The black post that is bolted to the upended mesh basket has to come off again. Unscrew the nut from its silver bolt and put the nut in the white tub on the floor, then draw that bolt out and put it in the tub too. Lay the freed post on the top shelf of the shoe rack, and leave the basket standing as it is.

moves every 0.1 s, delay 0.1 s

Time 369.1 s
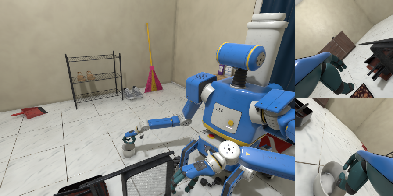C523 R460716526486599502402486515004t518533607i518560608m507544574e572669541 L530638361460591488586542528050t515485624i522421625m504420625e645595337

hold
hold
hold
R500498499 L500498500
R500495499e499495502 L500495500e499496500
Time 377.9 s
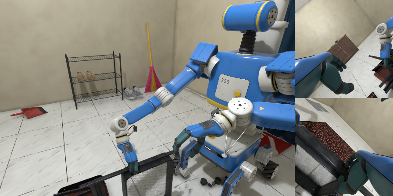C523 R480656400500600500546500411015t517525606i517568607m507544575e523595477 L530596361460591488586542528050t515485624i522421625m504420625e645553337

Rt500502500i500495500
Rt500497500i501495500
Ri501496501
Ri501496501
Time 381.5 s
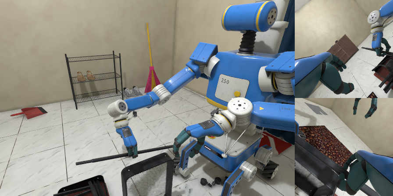C523 R480634400500600500546500411006t518531608i519560607m507545562e519593481 L530596361460591488586542528050t515485624i522421625m504420625e645552337

R500483500e500484499 L501485501e499487500
R500479500t500509494e500480499 L501480501e499482500
R500475501e500477499 L501475500e499478500
R501471501e499475499 L501471500e499475500
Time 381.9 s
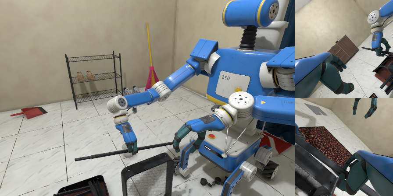C523 R480628400500600500546500411006t518531608i519560607m507545562e519588481 L530590361460591488586542528050t515485624i522421625m504420625e645548337

R501469501e499475500 L500469501e499474500
R500472500e499475499 L500472501e498476500
R500474500e500476499 L500475501e499477500
R501477500e500477499 L501478500e499479500
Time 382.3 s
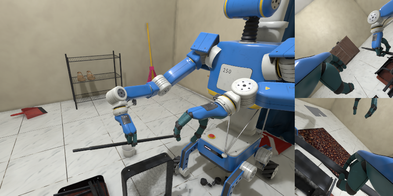C523 R480617400500600500546500411006t517531608i519560607m507545562e519578481 L530579361460591488586542528050t515485624i522421625m504420625e645538337

R501476501e500478499 L501477501e499479500
R501477501e500478499 L501477501e499479500
R500477501e500478499 L500477501e498479500
R501478501e500478499 L500478501e498480500
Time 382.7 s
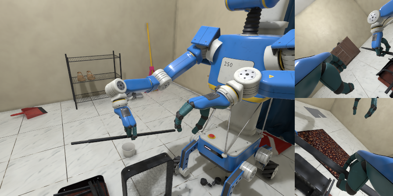C523 R480609400500600500546500411006t517531608i519560607m507545562e519570481 L530570361460591488586542528050t515485624i522421625m504420625e645529337

R500477501e500478499 L500478501e499480500
R501477501e500478499 L501477501e499479500
R501477501e500478498 L501477501e499479500
R501477500e500477498 L501477501e499479500
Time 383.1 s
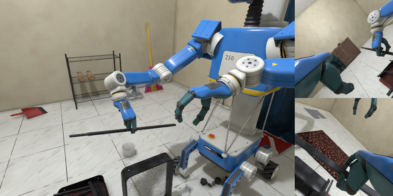C523 R480601400500600500546500411006t517531608i519560607m507545562e519562481 L530562361460591488586542528050t515485624i522421625m504420625e645521337

R500477500e500477498 L501477501e499479500
R500477501e500478498 L501478501e499480500
R501476501e500478499 L500476500e499479500
R501476501e500477499 L500476500e498479500
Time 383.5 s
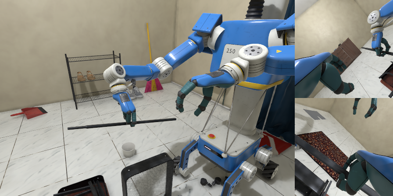C523 R480593400500600500546500411006t517531608i519560607m507545562e519553481 L530554361460591488586542528050t515485624i522421625m504420625e646512337

R501476501e500476499 L500476501e498479500
R500476501t501509493i501491496e500476499 L501477501e498479500
R500475500e500476498 L501476501e499478500
R500477501e500477498 L501477501e499479500
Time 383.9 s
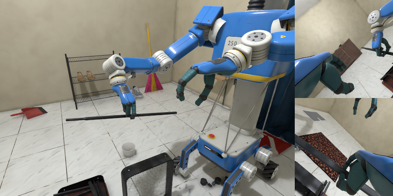C523 R480583400500600500546500411006t518531607i519560607m507545562e519542481 L530544361460591488586542528050t515485624i522421625m504420625e646502337

R501475501e500477499 L501476501e498478500
R501476501e500477499 L500477501e498479500
R501475501e500477499 L501476501e498478500
R501476501e500477498 L501477501e498479500
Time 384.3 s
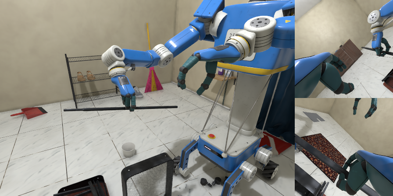C523 R480575400500600500546500411006t518531607i519560608m507545562e519536481 L530537361460591488586542528050t515485624i522421625m504420625e646495337

R501478501e500477498 L501478501e499480500
R501483501e501478498 L500483501e498483500
R500488501e501484498 L500488501e498488500
Re500491498
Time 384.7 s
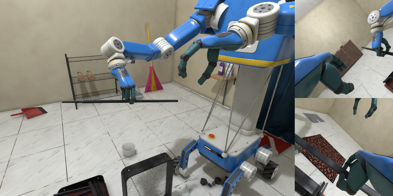C523 R480568400500600500546500411006t518531607i519560608m507545562e519528481 L530530361460591488586542528050t515485624i522421625m504420625e645487337

hold
hold
L501497501
hold
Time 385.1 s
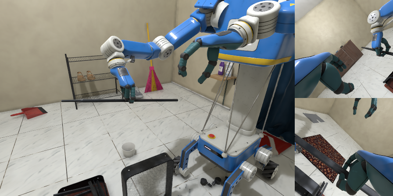C523 R480568400500600500546500411006t518531607i519560608m507545562e519526481 L529529361460591488586542528050t515485624i522421625m504420625e645486337

R501497501
B498500500
B490501500
B478503500
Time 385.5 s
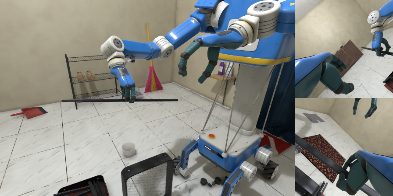C523 R481568401500600501546500411006t518531607i519560608m507545562e520526482 L530529361460591488587542528050t515485624i522421625m504420625e647486338

R503495502 B465504500
B453505500
B444505500
B438506500
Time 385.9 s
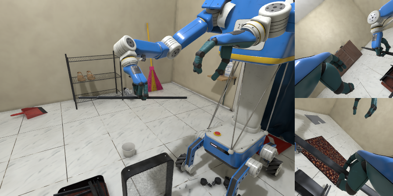C523 R494568408500600501546500411006t518531607i519560608m507545562e531526488 L544529369460591488587542528050t515485624i522421625m504420625e657486343

B436506500
B436506500
B439506500
B445506500
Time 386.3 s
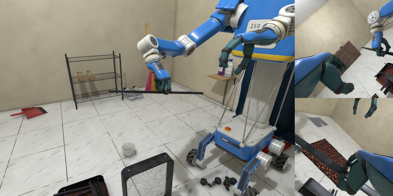C523 R518567422500600500546500411006t518531607i519560608m507545562e554526501 L567529383460591488586542528050t515485624i522421625m504420625e680486357

B455505500
B465503500
B478502500
B489500499
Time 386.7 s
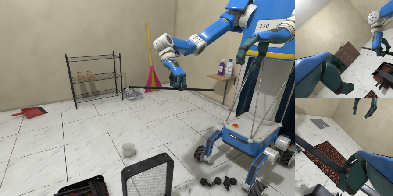C523 R533567431500600500546500411006t518531607i519560608m507545562e571526511 L583529392460591488586542528050t515485624i522421625m504420625e697486367

B490497496
B478491490
B464486483
B453483478
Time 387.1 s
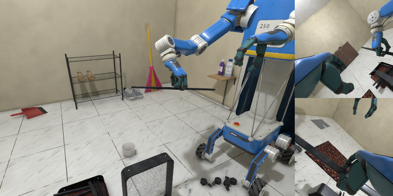C523 R536569439500600501544501410006t518531607i519560608m507545562e575526518 L584530398460591489587541526050t515485624i522421625m504420625e700486372

Rt500509493i501492497 B447481475
B448482476
B454484478
B464488482
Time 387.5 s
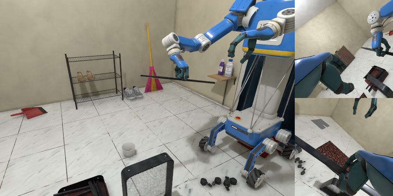C523 R545567470500600500538500407006t517531607i519560608m507545562e589526543 L591528426459591491589542520050t515485624i522421625m504420625e703486389

Ri501490495 B479493490
hold
Ri501491496
hold
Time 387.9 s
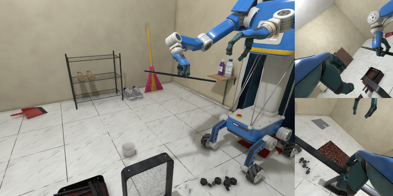C523 R549567480500600500535500406006t517531607i518560608m507545562e597526555 L593528435459591492589542518050t515485624i522421625m504420625e706486397

hold
hold
hold
hold
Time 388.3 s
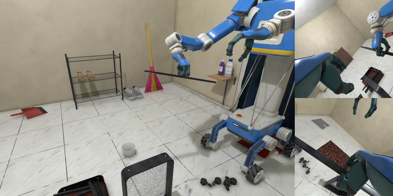C523 R549567479500600500535500406006t517531607i518560608m507545562e597526555 L593529434459591492589542518050t515485624i522421625m504420625e706486397

hold
hold
hold
B500499497
B502496486
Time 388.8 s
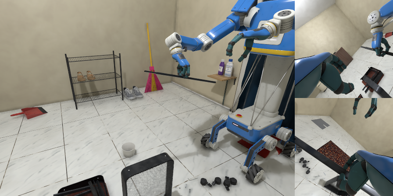C523 R549567479500600500535500406006t517531607i518560608m507545562e596526555 L593529434459591492589542518050t515485624i522421625m504420625e706486397

B505492470
B507488455
B508485442
B509482434
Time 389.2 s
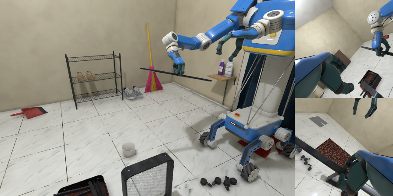C523 R540567497500600501526501403006t517531607i518560608m507545562e595526572 L580529448458591497590542509050t515485624i522421625m504420625e684486402

B510481429
B510481429
B509483435
B508486446
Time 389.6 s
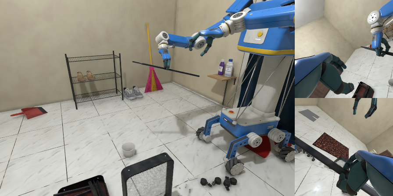C523 R528568538500600500506500400006t517531607i518560608m507545562e598526599 L558529482459591505590542490050t515485624i522421625m504420625e651486414

B506489458
B503494474
B503497490
B512500498
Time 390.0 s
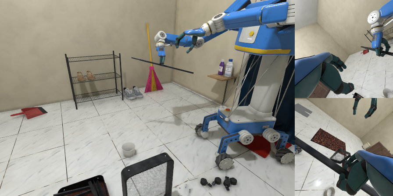C523 R526568558500600500496500400006t517531607i518560608m507545562e600526609 L549529500459591509589542481050t515485624i522421625m504420625e638486421

B527500501
B541500501
B552499501
B558499500
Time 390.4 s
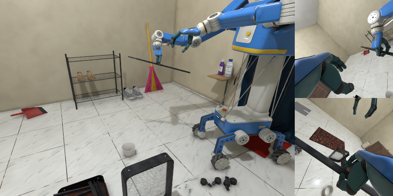C523 R517567557500600500495500400006t517531607i518560608m507545562e590526608 L540528498459591509589542481050t515485624i522421625m504420625e628486420

B560499500
B555499500
B546499500
B532500500
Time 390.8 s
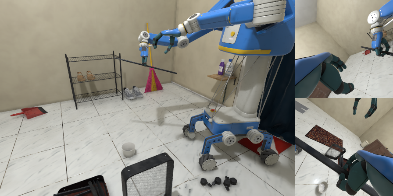C523 R492568555500600500495500400006t517531607i518560608m507545562e566526606 L515529497459591509589542481050t515485624i522421625m504420625e604486418

B517500500
B506499500
B502495501
B503491502
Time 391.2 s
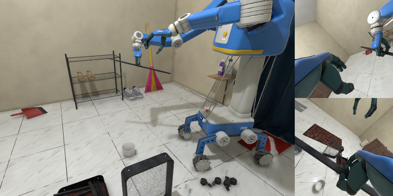C523 R483567555500600500495500400006t517531607i518560608m507545562e557526606 L507529496459591509589542481050t515485624i522421625m504420625e595485418

B506486504
B508481505
B510477505
B512473506
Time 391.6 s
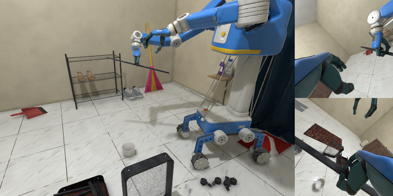C523 R480567558500600501496501400006t517531607i518560608m507545562e554526610 L504529499459591509589542482050t515485624i522421625m504420625e593486422

B514469508
B516464509
B518460509
B521456510
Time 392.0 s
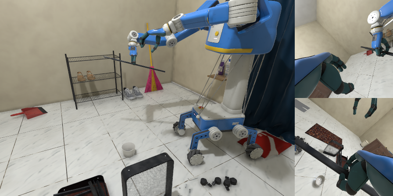C523 R473567566500600501498501400006t517531607i518560608m507545562e546526620 L498529508459591508589542484050t515485624i522421625m504420625e589486433

B522453511
B523451512
B525447513
B527443514
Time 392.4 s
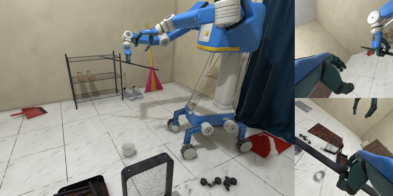C523 R461568579500600500502500400006t517531607i518560608m507545562e532526635 L488529522459591507590542487050t515485624i522421625m504420625e581486449

B527441514
B528439514
B529437515
B531434516
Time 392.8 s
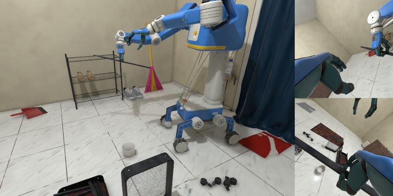C523 R446568594500600500506500400006t517531607i518560608m507545562e515526653 L475529538458591505590542490050t515485624i522421625m504420625e571486469

B531434516
B532432516
B532431516
B533430517
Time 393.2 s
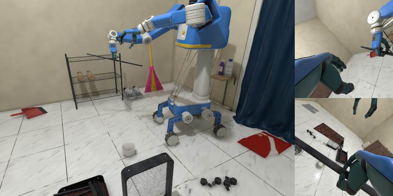C523 R428567611500600500510500401006t517531607i518560608m507545562e493526672 L460529556458591503591542495050t515485624i522421625m504420625e559486492

B533430517
B534428517
B533429517
B532430517
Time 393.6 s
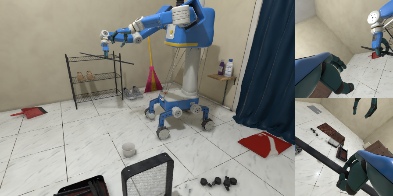C523 R408567627500600501515501401006t517531607i518560608m507545562e470526692 L442529574458591501591542499050t515485624i522421625m504420625e544486515

B532431516
B532432516
B532433516
B531435516
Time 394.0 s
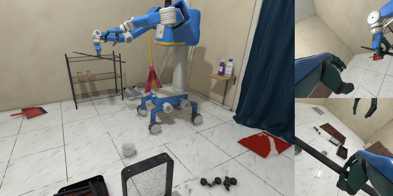C523 R387567643500600500520500402006t517531607i518560608m507545562e446526710 L424529592458591499591542503050t515485624i522421625m504420625e529486537

B529437515
B528439514
B527441514
B527443514
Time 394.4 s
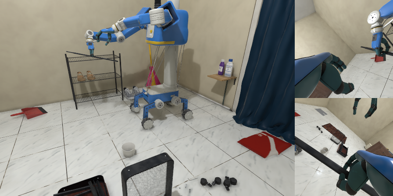C523 R367567656500600500524500403006t517531607i518560608m507545562e424526726 L406529607458591497591542507050t515485624i522421625m504420625e514486557

B525446513
B523451512
B521454511
B520457510
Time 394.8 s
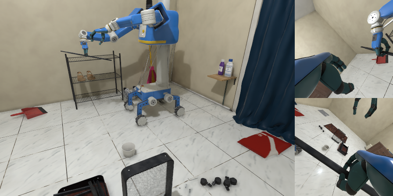C523 R350568667500600500528500404006t517531607i518560608m507545562e404526739 L391529619459591495590542511050t515485624i522421625m504420625e501486573

B518460509
B517464508
B515468508
B513473507
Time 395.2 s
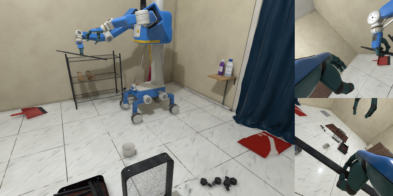C523 R337568674500600500531500405006t517531607i518560608m507545562e389526748 L379529627459591494590542513050t515485624i522421625m504420625e490486585

B510477505
B508482504
B506486504
B504491502
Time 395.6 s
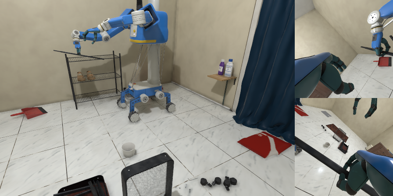C523 R329567678500600500532500405006t517531607i518560608m507545562e380526753 L372529632459591494590542515050t515485624i522421625m504420625e484486591

B502495501
hold
hold
hold
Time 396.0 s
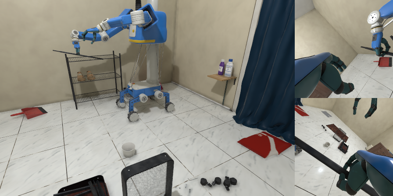C523 R327567679500600500533500406006t517531607i518560608m507545562e377526754 L371529634459591493590542515050t515485624i522421625m504420625e482486593

hold
hold
R504498521501499499500
R507498541502498498500
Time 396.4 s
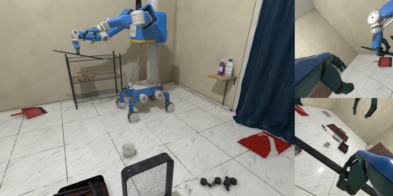C523 R327567679500600500533500405006t517531607i518560608m507545562e377526754 L371529633459591493590542515050t515485624i522421625m504420625e482486593

R508499555503498497500
R509498556503498497500
R509499554504498497500t499508493
R509499554504497497500
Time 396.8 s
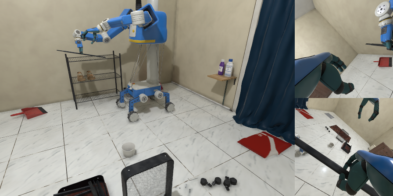C523 R331567699503600504535503407006t517531607i518560608m507545562e379532771 L371529633459591493590542515050t515485624i522421625m504420625e482486593

R509499555503497496500
R509498555503497496500
R508498554503498497500
R508499554504498497500
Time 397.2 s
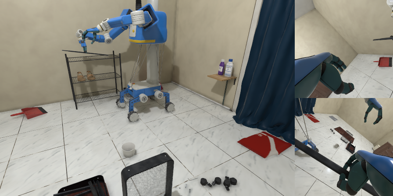C523 R334568718507599508538505408006t516532607i518560608m507545562e382534782 L371529633459591494590542515050t515485624i522421625m504420625e482486593

R509499553504498497500e506492538
R509499553504497497500e504484543
R509498554503497497500e505482543
R508499554503497496500e506480541
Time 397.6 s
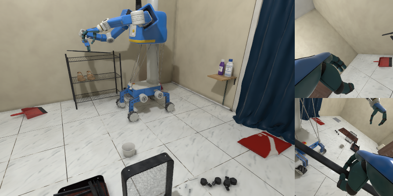C523 R337568739509599513541508409006t516532607i518560608m507545562e385532798 L371529633459591493590542515050t515485624i522421625m504420625e482485593

R507500553503498497500e507480537
R506503552504498497500e509484530
R502508551e509490522
R498513549502498498500
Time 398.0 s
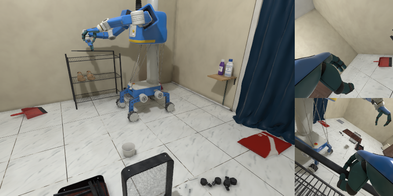C523 R339569760513598518545510411006t516532607i518560608m507545562e388525813 L371529633459591493590542515050t515485624i522421625m504420625e482486593

R493519547502499498500
R491523545
R491521539502499499500
R492517533
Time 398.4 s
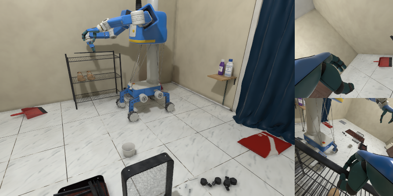C523 R337576778515597520546511412006t516532607i518560608m507545562e390523817 L371529633459591493590542515050t515485624i522421625m504420625e482486593

R494512525
R496509518
R498504509t501508494i502490495
hold
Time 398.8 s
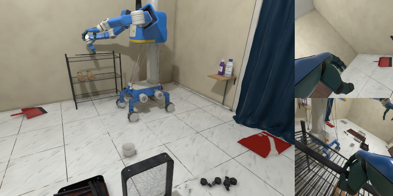C523 R334582789516597521547511413006t516532607i518561608m507545562e389522817 L371529633459591493590542515050t515485624i522421625m504420625e482486593

hold
hold
hold
hold
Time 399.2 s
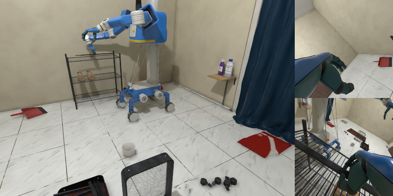C523 R334583790515596521547512413006t516532607i518560608m507545562e389522816 L371529633459591493590542515050t515485624i522421625m504420625e482486593

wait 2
R502507499
R502516499
R502520499
R500516499
R501512500
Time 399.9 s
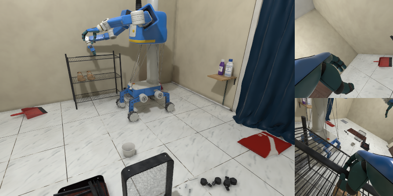C523 R334588790516596521547512413006t516532607i518560608m507545562e389524815 L371529633459591493590542515050t515485624i522421625m504420625e482486593

R501508500
R501505499
R500503499
R501503499
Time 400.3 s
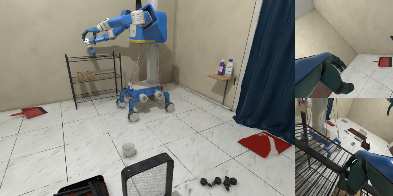C523 R334592790515596521547512413006t517532607i518560608m507545562e389525813 L371529633459591493589542515050t515485624i522421625m504420625e482486593

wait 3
R501502500t500506496i501492497
R501500499t500502499i500497499
R501499499t500499500i500501500
Rt500497500i500503500
